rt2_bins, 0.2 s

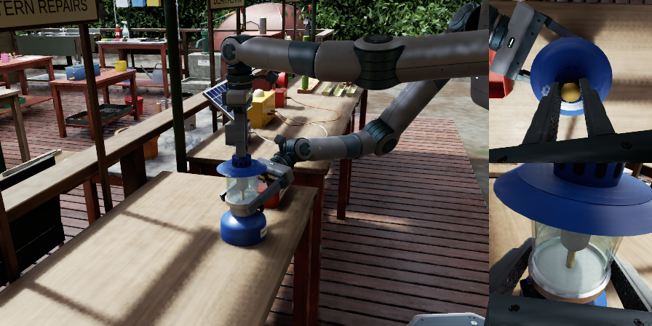R 800 33 913, 72 61 -34, 65 -76 0, 97. L 785 21 1057, -1 0 -100, 18 98 0, 27. Base. Camera 808 1144 1442, -2 -94 -35, -100 3 -2

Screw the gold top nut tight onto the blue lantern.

0 128 128 128 128 128 128 82 128 128 128 128 128 128 255 128 128 128
